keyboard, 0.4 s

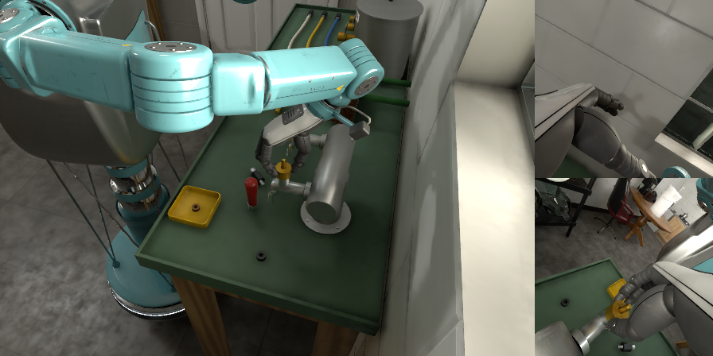R 23 497 482, 0 100 0, -100 0 -2, 22, tips 14 29 124, 24 66 125, 7 66 125. L 61 153 740, 33 35 -88, -94 1 -35, 96, tips 15 12 123, 21 -106 124, 4 -106 125. Base. Camera 704, -1 74 68, 100 2 0

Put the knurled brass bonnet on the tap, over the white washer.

R> f9 x15
